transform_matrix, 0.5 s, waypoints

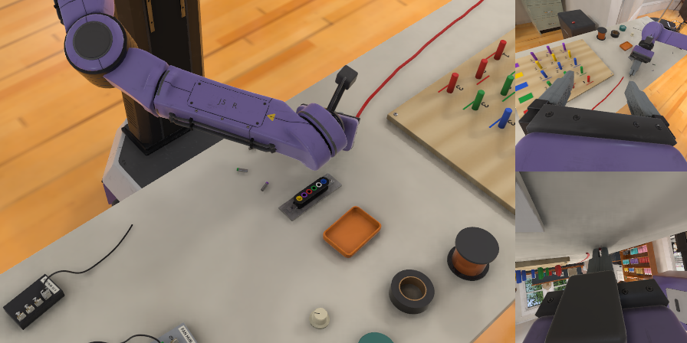R 531 -51 818, -39 68 -61, -87 -50 0, 3. L 488 223 1026, 65 -58 -50, -67 -74 -1, 94. Camera 1008 -647 1606, -47 42 -78, 65 76 2
right matrix: 0.309 -0.866 -0.393 0.531 -0.531 -0.500 0.684 -0.051 -0.789 -0.002 -0.614 0.818; gripper: 0.003
left matrix: 0.365 -0.671 0.645 0.488 -0.341 -0.741 -0.578 0.223 0.866 -0.009 -0.500 1.026; gripper: 0.094

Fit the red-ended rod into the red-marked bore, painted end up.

right matrix: 0.426 -0.841 -0.334 0.531 -0.521 -0.530 0.670 -0.053 -0.740 -0.111 -0.663 0.839; gripper: 0.000
left matrix: 0.366 -0.671 0.645 0.488 -0.341 -0.742 -0.578 0.224 0.866 -0.008 -0.500 1.026
